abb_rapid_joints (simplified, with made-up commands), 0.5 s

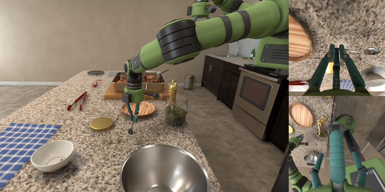R joints 108 14 -79 94 -71 104 -97, 413 1 404, 0 0 -100, 0 -100 0, 102. L joints 65 60 -88 83 79 -69 97, 475 378 56, 0 0 -100, -95 31 0, 15. Torso joints 918. Camera 17 795 403, 65 -67 -36, -72 -69 1
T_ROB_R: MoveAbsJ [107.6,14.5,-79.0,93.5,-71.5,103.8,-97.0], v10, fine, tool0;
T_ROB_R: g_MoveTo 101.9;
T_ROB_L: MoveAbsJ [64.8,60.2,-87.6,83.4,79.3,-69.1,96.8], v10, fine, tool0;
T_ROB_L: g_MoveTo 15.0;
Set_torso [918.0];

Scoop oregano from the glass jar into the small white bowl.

T_ROB_R: MoveAbsJ [107.6,14.6,-78.9,93.7,-71.5,103.8,-96.9], v10, fine, tool0;
T_ROB_R: g_MoveTo 102.0;
T_ROB_L: MoveAbsJ [65.5,62.6,-87.1,88.5,78.8,-69.3,96.8], v50, fine, tool0;
T_ROB_L: g_MoveTo 0.0;
